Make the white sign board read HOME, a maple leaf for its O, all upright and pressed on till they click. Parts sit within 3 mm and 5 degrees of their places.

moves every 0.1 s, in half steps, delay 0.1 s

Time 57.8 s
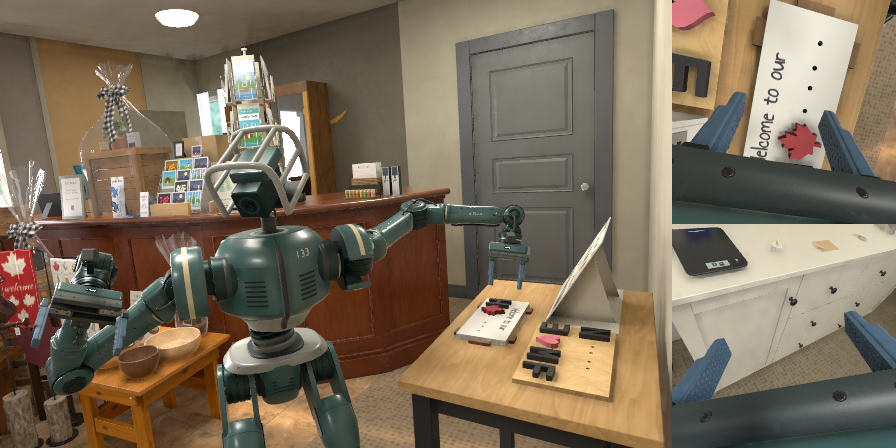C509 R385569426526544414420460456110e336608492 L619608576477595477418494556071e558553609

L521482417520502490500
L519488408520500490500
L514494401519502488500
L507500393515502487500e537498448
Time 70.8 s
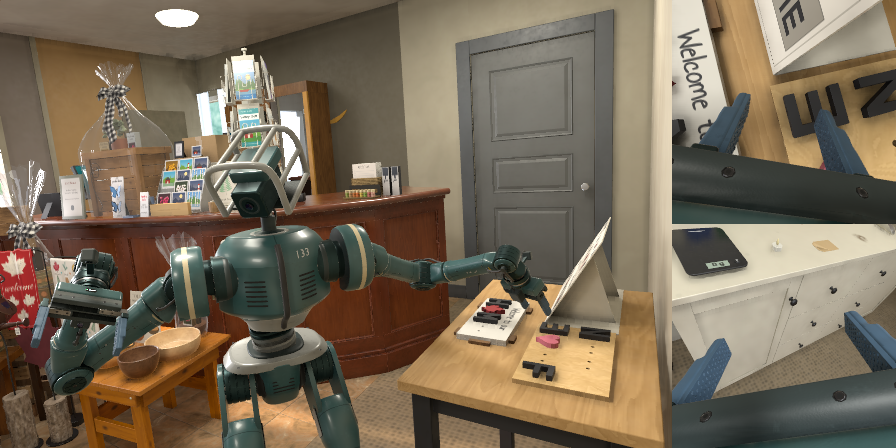C509 R385569426526544414420460456110e336608492 L640623561546581537561501421072e568595594

L537514471498452500500e556444436
L522522482498470498500
L510528492500486498500
L502522498
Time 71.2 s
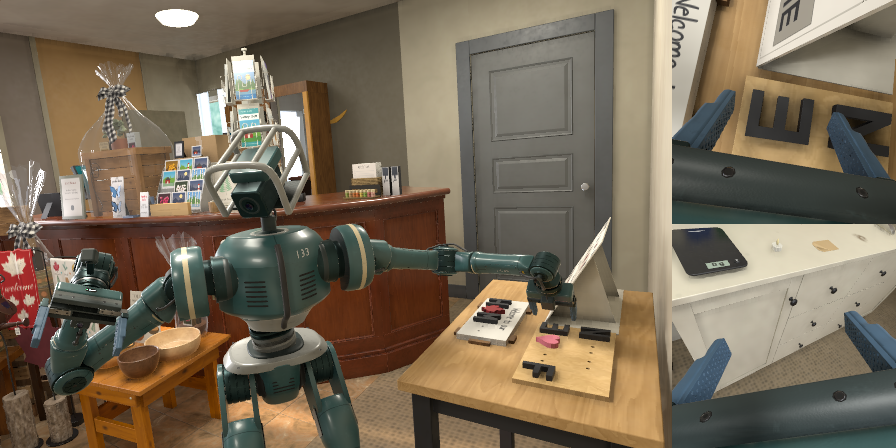C509 R385569426526544414420460455110e336608492 L646627556533581549583500444089e577586584

hold
hold
hold
L500506500
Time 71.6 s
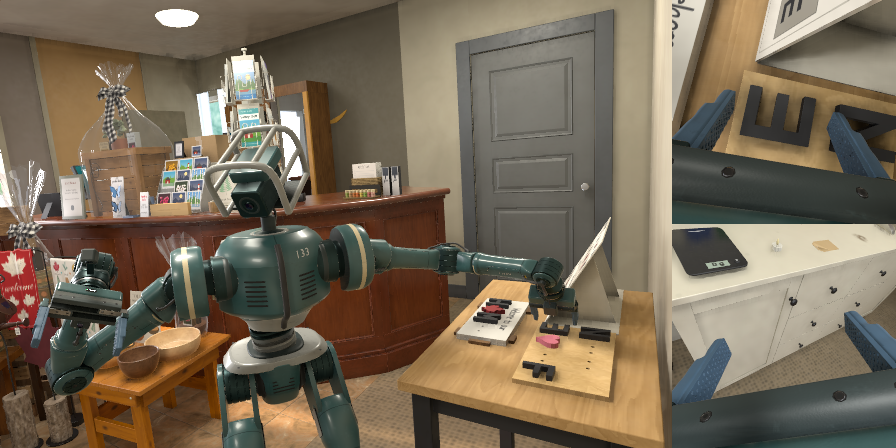C509 R385569426526544414420460455110e336608492 L647629556533581549583500444089e577586584

L500512500
L500520502498500500500
L500524502
L500520502
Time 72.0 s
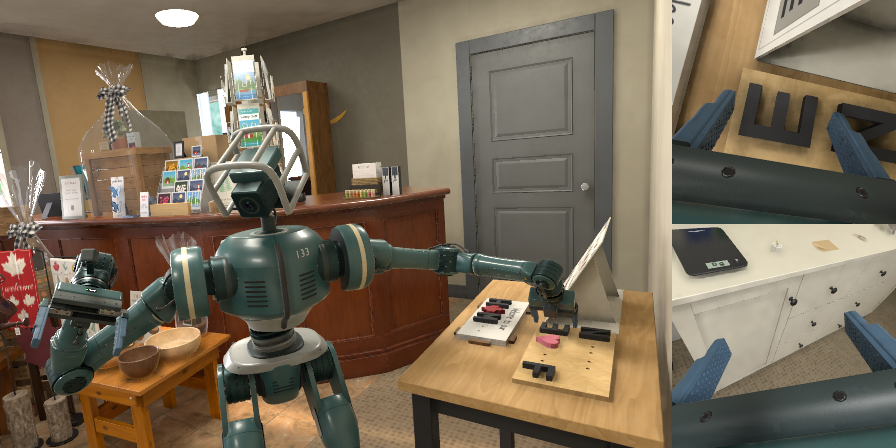C509 R385569426526544414420460455110e336608492 L646632556533581549583500444089e576587584

L500514502
hold
L500502500
L500500498500502500467
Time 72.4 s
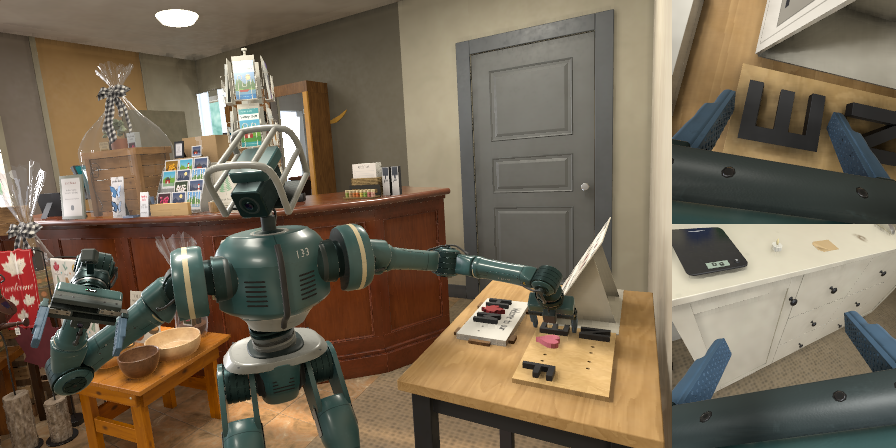C509 R385569426526544414420460455110e336608492 L646634556533581549583500444089e576587584

hold
hold
hold
hold
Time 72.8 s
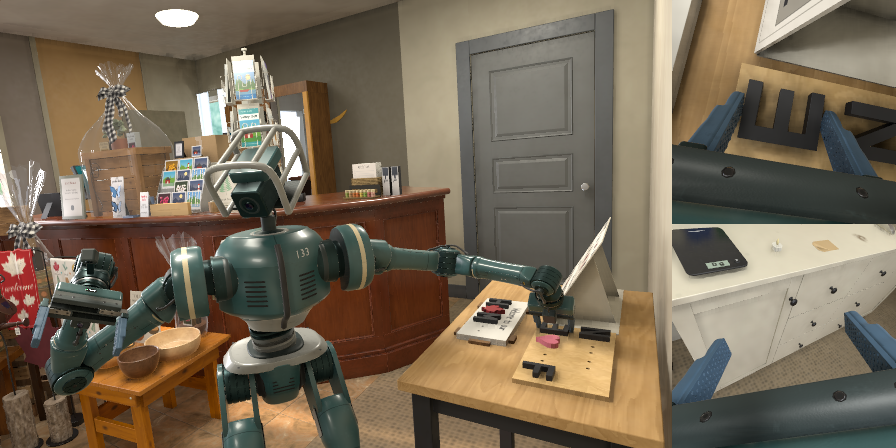C509 R385569426526544414420460456110e336608492 L646634556534581548582500443072e576588585

hold
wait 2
L500484500
L500466500500502500500
L496454501500514502500
